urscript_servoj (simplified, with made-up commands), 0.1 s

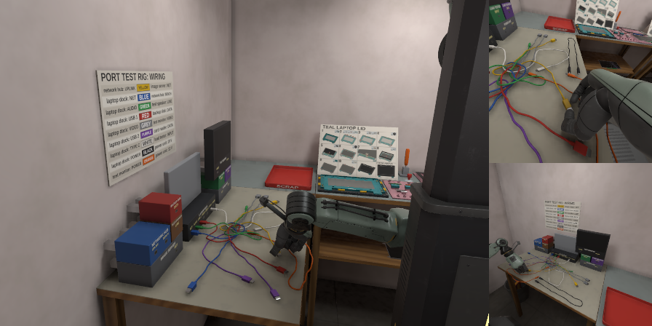R joints -104 -3 106 -40 -103 125, 130 414 21, 8 41 -91, 93 -35 -8, 7, tips 22 38 129, 24 75 130, 8 52 89, -13 48 79. Torso joints 685. Base. Camera -743 310 545, 94 23 -27, 24 -97 1
servoj([-1.8233, -0.0486, 1.8456, -0.7068, -1.7914, 2.1810])
rq_move(239)
set_thumb([0.022, 0.038, 0.129])
set_index([0.024, 0.075, 0.130])
set_middle([0.008, 0.052, 0.089])
set_ring([-0.013, 0.048, 0.079])
set_torso([0.685])
set_base([0.000, 0.000, 0.0000])

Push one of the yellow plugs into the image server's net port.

servoj([-1.7691, -0.1299, 1.9536, -0.6610, -1.6120, 1.9297])
rq_move(238)
set_thumb([0.022, 0.037, 0.129])
set_index([0.023, 0.075, 0.130])
set_middle([0.007, 0.052, 0.089])
